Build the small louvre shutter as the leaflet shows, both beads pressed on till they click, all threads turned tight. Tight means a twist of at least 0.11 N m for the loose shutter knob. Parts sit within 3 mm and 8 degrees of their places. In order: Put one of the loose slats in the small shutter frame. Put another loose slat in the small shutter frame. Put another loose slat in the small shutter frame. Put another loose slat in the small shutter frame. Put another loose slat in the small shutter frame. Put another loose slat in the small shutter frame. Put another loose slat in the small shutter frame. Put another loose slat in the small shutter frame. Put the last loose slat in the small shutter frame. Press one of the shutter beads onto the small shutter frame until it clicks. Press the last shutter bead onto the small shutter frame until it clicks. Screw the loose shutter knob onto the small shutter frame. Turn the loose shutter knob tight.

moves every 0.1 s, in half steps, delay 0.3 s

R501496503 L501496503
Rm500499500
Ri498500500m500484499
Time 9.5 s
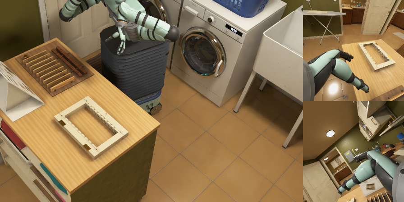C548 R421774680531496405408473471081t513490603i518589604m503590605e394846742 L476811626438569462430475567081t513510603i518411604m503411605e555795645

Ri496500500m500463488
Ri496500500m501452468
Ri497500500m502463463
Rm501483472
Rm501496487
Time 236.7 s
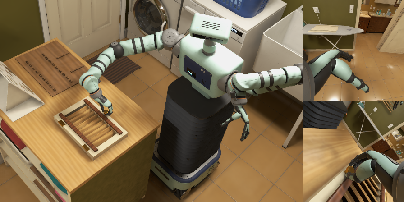C548 R474861553499600500585501448016t512524604i521553605m505553605e482818629 L612786474449569449417475550081t513510603i518411604m503411605e685748529

R502498501498568499500t505521493i497490497m499489495
R502498501498568499500t507523491i497489496m499487494
R502498501500566500500t509525490i497489496
R502498501500558500500m500487494
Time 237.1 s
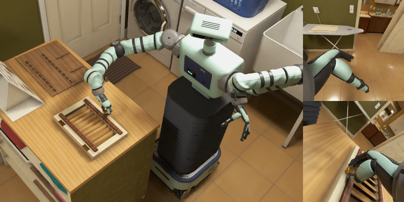C548 R474861553499600501558501418016t509525604i521552605m505554605e483824637 L612786474449569449417475550081t513510603i518411604m503411605e685748529

R499496502498536499500t512525490
R499496502498510499500i497489496
R501498503500470500500
R502498501502438501500
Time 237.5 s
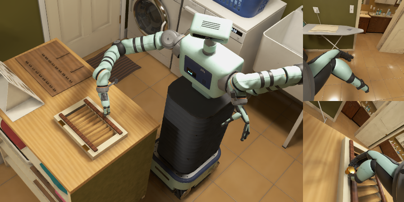C548 R474861553500600500517500401014t506526603i521552605m504554605e485828645 L612786474449569449417475550081t513510603i518411604m503411605e685748529

R502496501500452500500t513525490i498488495
hold
hold
hold
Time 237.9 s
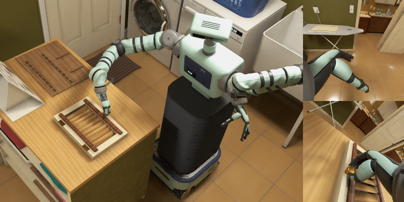C548 R473860553499600500542500409015t511525604i520553605m504553605e484826642 L612786474449569449417475550081t513510603i518411604m503411605e685748529

hold
Rt507525490i496485495m500489495
hold
R503498502500500500500t504513496i498492498m500494498
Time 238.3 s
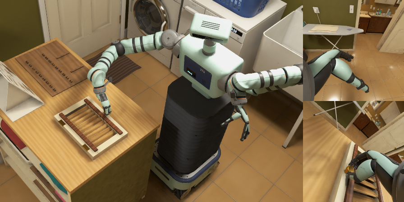C548 R474860553500600500545500411015t513525604i521553605m504552604e483825641 L612786474449569449417475550081t513510603i518411604m503411605e685748529

R503498502t501500500i501500500m500499500
R505498503501498498500t500499500i501501500m500501500
R503498502501494498500t501499500i501502500m500501500
R503498502t501499500i500502500m500502500
Rt501498500i500503500m500502500
Rm500502499
Ri500501500m500502499
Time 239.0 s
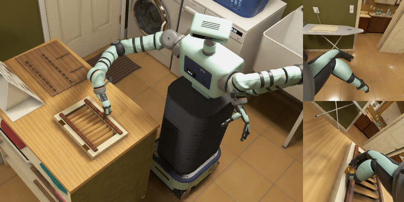C548 R474860553500600500547500412019t512523604i521555605m504554605e483825641 L612786474449569449417475550081t513510603i518411604m503411605e685748529

hold
Rt500505500i499494500m501497501
R500496500m501497501
R500496500499500502500i499494500m501497501
Rt500504499i499497499m500499499
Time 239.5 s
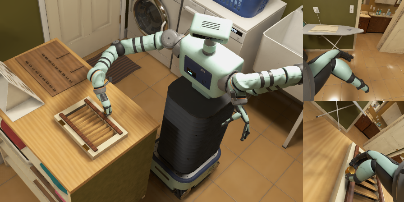C548 R474861553500600500548500412024t513521604i521558605m504557604e483825641 L612786474449569449417475550081t513510603i518411604m503411605e685748529

Rt501514495i499493497m500494497
R500498500500502500500t502524491i498489496m499490495
Rt503526489i498487495m499488495
R502496501
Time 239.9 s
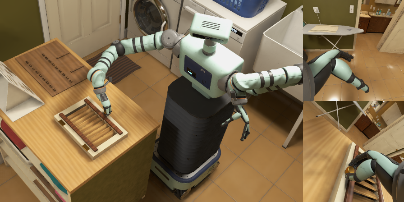C548 R474860553500600500548500412019t513522605i520554606m505555606e483825641 L612786474449569449417475550081t513510603i518411604m503411605e685748529

Rt502525490i498487495
hold
R500496500500512500500t502522492i498488496m501490496
R500496500500530500500t502525490i497487496m500489496
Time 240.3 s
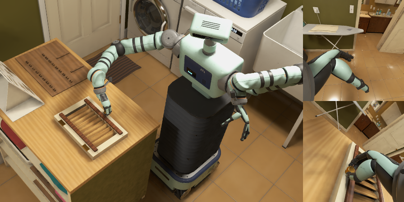C548 R474861553500600500547500412016t513525604i520553605m504554604e483825641 L612786474449569449417475550081t513510603i518411604m503411605e685748529

R502496501500548500500e509520520
R502496501500560500500t502518494i498491497m500492497
R500498500499564502500t505518494m500491496
R499498502499562502500t509521493i498491497m500489495
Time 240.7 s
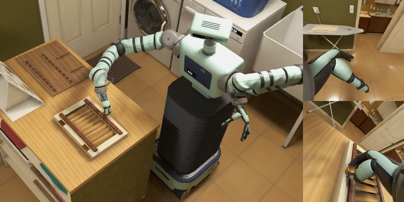C548 R474860553500600500533500405016t511525604i521552605m505554605e484826643 L612786474449569449417475550081t513510603i518411604m503411605e685748529

R501496503500548500500t511524491i497491496m499487494
R501496503500526500500t513524491i497491497m499486494
R502498501500490500500m499485493
R501498503501448498500t514524490
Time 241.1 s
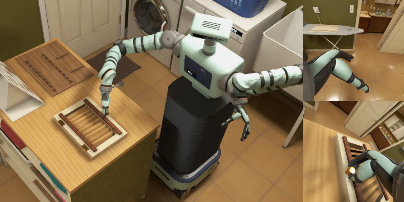C548 R474860553499600500488500401014t505526603i521550605m506556605e486830647 L612786474449569449417475550081t513510603i518411604m503411605e685748529

R499496502501442498500
R502496501500470500500
Rt508524490i498489495m499486494
hold
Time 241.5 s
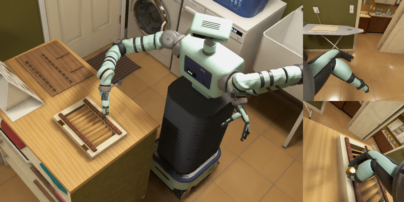C548 R474860553500600500506500400015t510526604i520551605m505556605e485829647 L612786474449569449417475550081t513510603i518411604m503411605e685748529

hold
R501498498498498499500t504512496i498494498m501493497
R499500497498494499500t500499500i500500501m501500500
R499498497500486500500i500501500m501501500
R499498497500478500500t500499500i500502500m500502500
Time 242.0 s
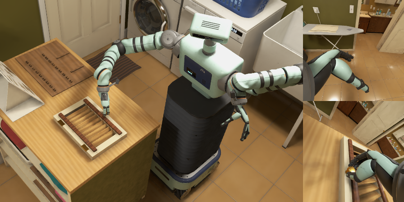C548 R474860553500600500513501401015t512526604i521551605m504555605e485828646 L612786474449569449417475550081t513510603i518411604m503411605e685748529

R498500499500474500500i500503500m500503500
R500500500500472500500t500499499i500503500m500504500
R502496501500470500500t500497500i500507500m500504500
R502496501500472500500t500496500i499505500m500502500
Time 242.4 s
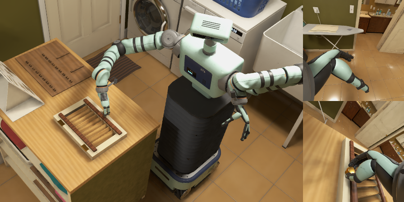C548 R474860553500600500524500403020t513522604i521553605m505556605e484827644 L612786474449569449417475550081t513510603i518411604m503411605e685748529

R502496501500482500500
Rt500499500
hold
hold
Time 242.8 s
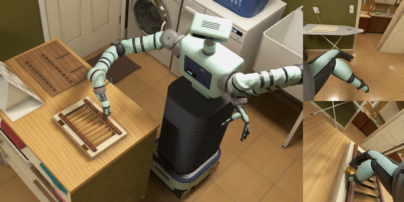C548 R473861553500600500544500410027t513520604i521559605m505560605e483825641 L612786474449569449417475550081t513510603i518411604m503411605e685748529

Rt500504500i500495500m500496500
R501496503499502502500
Ri500495500m500496500
Rt500503500i500495500m500496500
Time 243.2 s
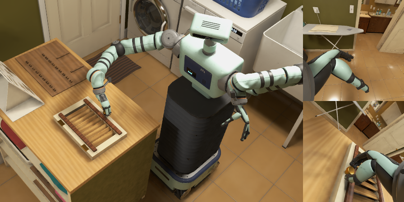C548 R473861553500600500547500412029t513518604i520559605m505560605e483825640 L612786474449569449417475550081t513510603i518411604m503411605e685748529

Ri500495500m501496500
Rt500498501i500499500m501496501
R502498501500502500500t500503500i499497499m500499500
R501498503t501514496i499492497m499495497
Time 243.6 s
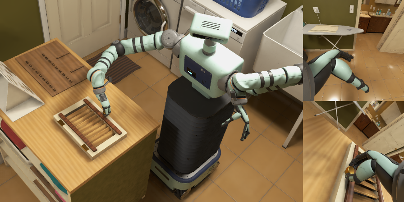C548 R473860553500600500546500411020t513522604i520554606m505555605e483825641 L612786474449569449417475550081t513510603i518411604m503411605e685748529

Rt502524492i498488496m499491495
Rt502519494i499491497m500493497
R502496501500502500500i498489497m500492497
R502496501500506500500
R502498501500520500500
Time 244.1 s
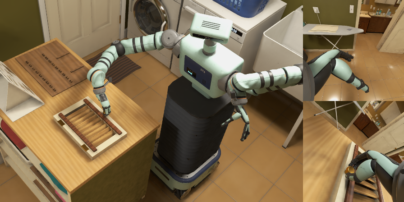C548 R473861553500600500545500411017t513523604i520553605m505553605e483825641 L612786474449569449417475550081t513510603i518411604m503411605e685748529

R501498503500536500500t502518494
R501498503500552500500
R499498502500564500500t505521493i498489496m499490496
R499498502500564500500t507524491i498488495m499488495
